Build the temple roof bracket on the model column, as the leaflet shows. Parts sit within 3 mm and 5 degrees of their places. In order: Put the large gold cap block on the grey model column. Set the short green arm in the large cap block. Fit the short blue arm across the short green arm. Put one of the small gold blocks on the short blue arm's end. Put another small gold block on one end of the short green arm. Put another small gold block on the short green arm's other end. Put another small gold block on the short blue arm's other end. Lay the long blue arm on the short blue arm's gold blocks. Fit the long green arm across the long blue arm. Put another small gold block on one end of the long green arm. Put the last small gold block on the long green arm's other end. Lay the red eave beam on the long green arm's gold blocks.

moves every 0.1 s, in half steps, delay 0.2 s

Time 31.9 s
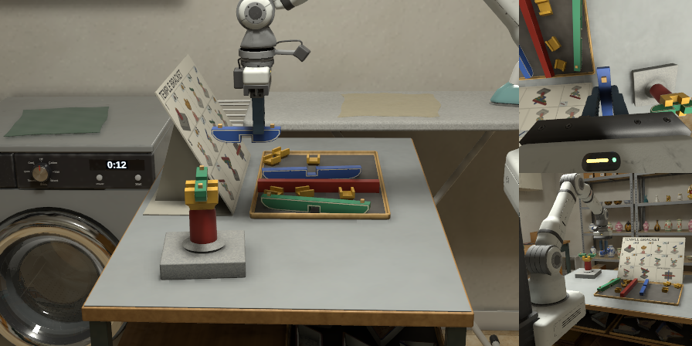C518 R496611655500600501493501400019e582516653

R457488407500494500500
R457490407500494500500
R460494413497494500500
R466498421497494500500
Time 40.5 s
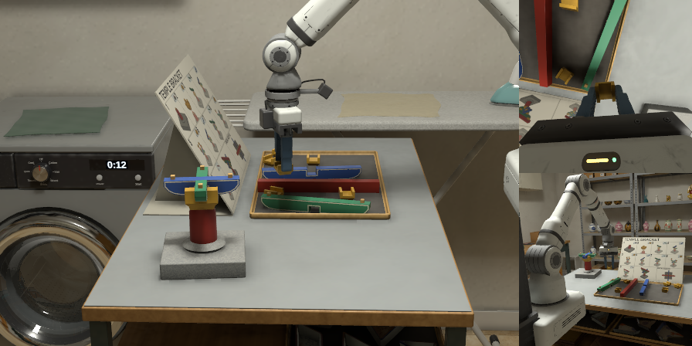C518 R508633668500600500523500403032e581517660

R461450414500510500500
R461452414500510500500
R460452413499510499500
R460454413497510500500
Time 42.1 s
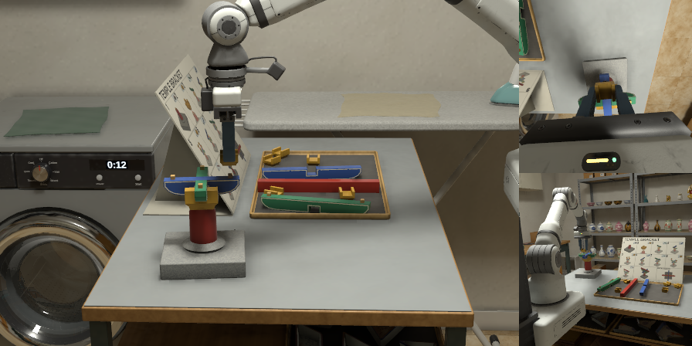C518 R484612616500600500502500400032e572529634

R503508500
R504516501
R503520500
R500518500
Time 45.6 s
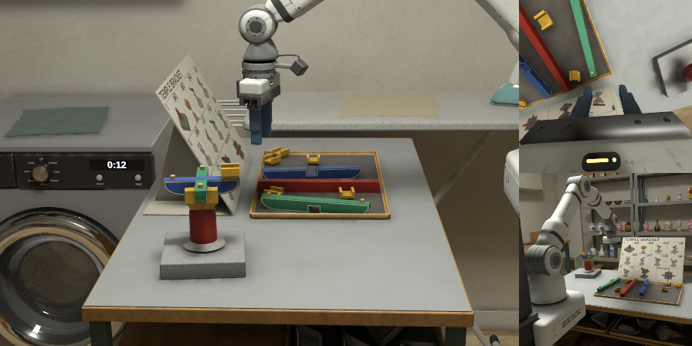C518 R499622674500600500462500408046e579519661

R515562564500512500500
R511560553500510500500
R511556539500508500500
R507550525
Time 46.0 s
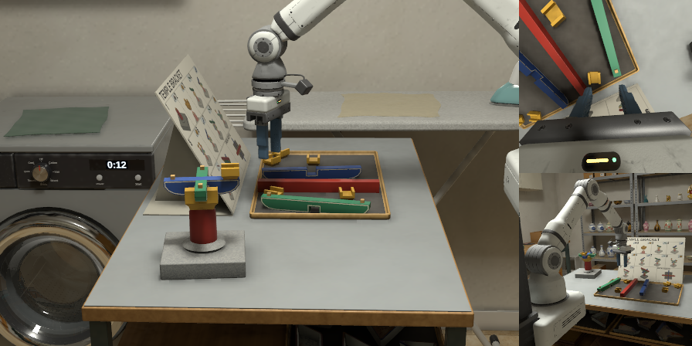C518 R502635690500600499451499413046e577524670

R502540513503502500500
R502530504
R500516500
hold
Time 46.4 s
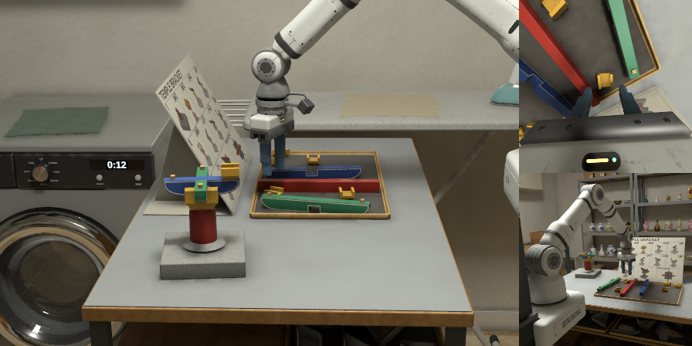C518 R504646696500600500448500415046e573529674

R501500499
hold
hold
hold
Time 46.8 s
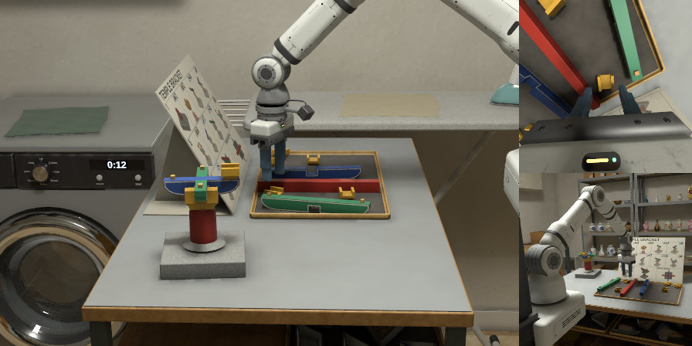C518 R504648696500600500448500415046e572530674

R501516499499502501500
R503532497
R501538499
R500532500
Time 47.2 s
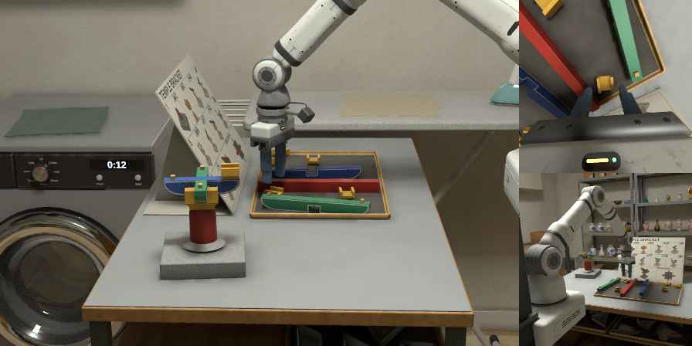C518 R504651696500600500447500415046e572531674

R500522500
R500514500500500500480
R500506500
R500504500
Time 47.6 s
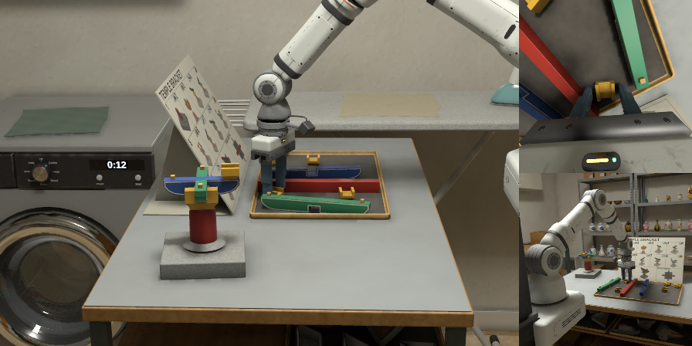C518 R504657696500600500447500415046e569534675

hold
hold
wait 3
R500476500
R498448496500502500500
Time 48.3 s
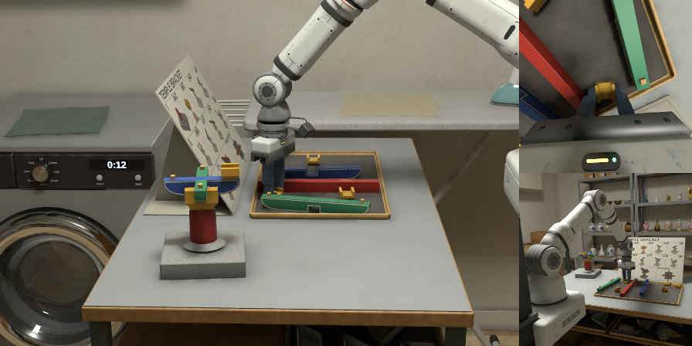C518 R504658696500600500447500415032e569535675

R489432474500512500500
R477430447500522500500
R466432430500528500500
R460434421500532500500
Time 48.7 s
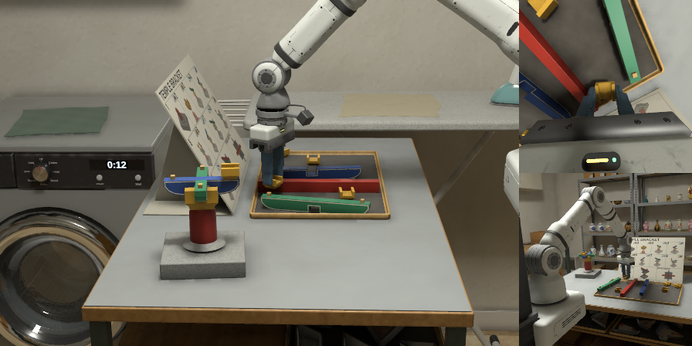C518 R503649694500600500444499417032e572530673

R460438419499534499500
R459440417499534499500
R460442416500536500500
R458442414500536500500
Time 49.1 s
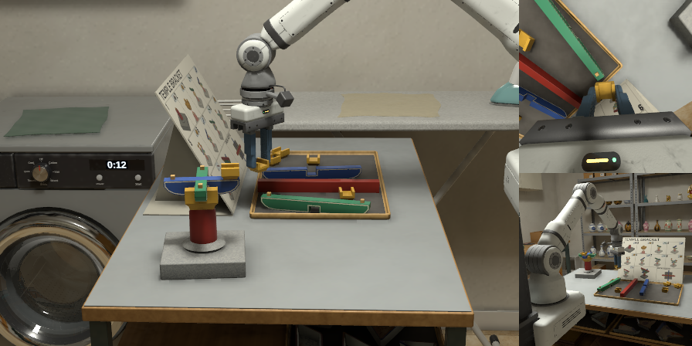C518 R495634677500600500426500433032e573526664

R458444414500536500500
R458448414500536500500
R458450412500536500500
R458452412499536501500
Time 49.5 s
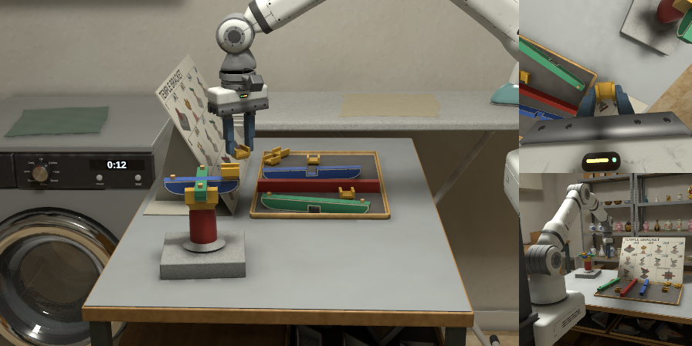C518 R486622659500600500411500455032e571527654

R459458417499534501500
R462466423500532500500
R467480432500528500500
R474494445500524500500
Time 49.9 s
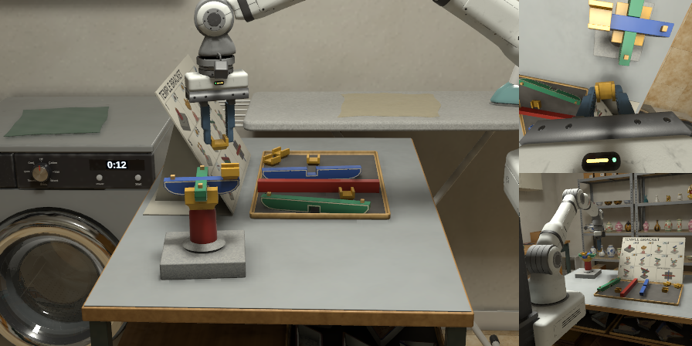C518 R477611640500600500402500480032e567532646

R484510467500514500500
R494522486499506501500
hold
R501504501
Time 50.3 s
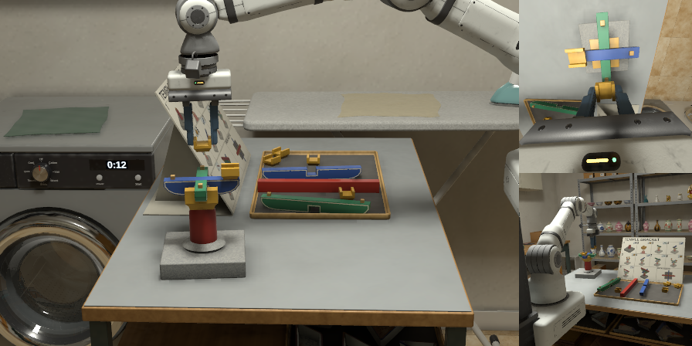C518 R471610629501600501400501497032e563541640

hold
hold
R500500500
hold
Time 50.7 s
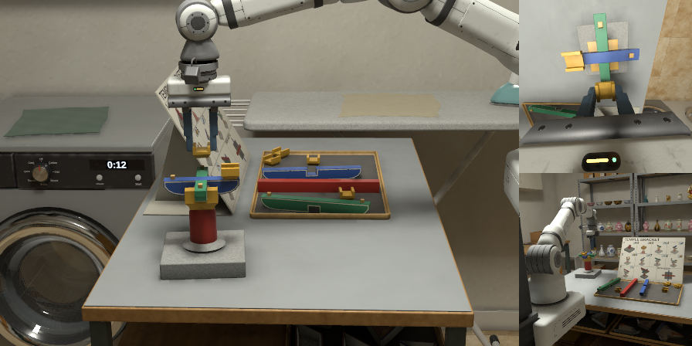C518 R471612628500600500400500498032e563541640

R500504500
R500512500
R500518500
R500518500
R500516500
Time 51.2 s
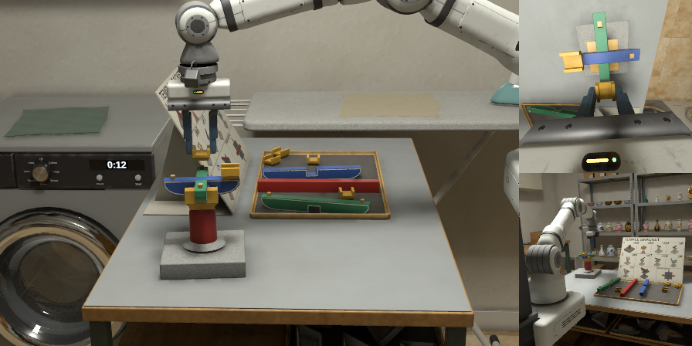C518 R471614628500600500400500498032e562541640

R500514500
R500512500
R500508500
hold
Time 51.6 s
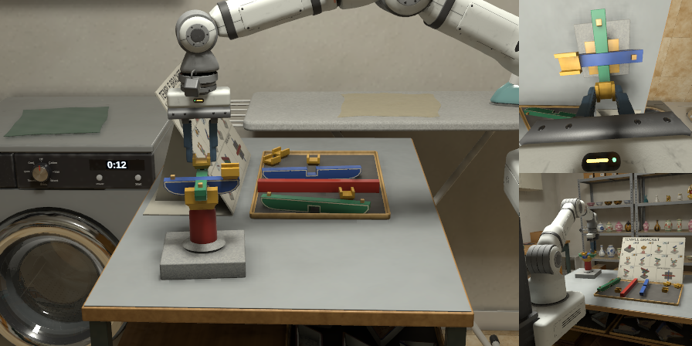C518 R470617628500600500400500498032e562542639

hold
R503500500
hold
R500500500
